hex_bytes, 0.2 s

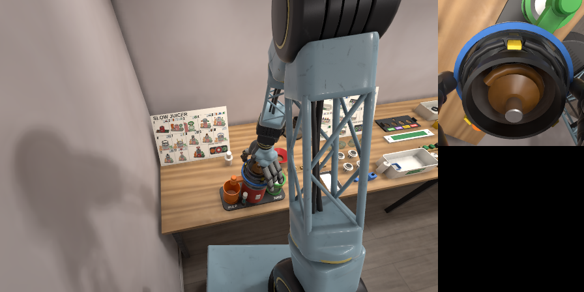R 175 762 509, 0 100 1, 66 1 -75, 139, tips 0 -79 173, 30 105 171, 0 83 174, -30 104 171. Base. Camera 985, 0 76 65, 100 0 0

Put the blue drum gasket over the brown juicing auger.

80080080080080181B2C28006C77DF8008008008009D87CE800800800800800800
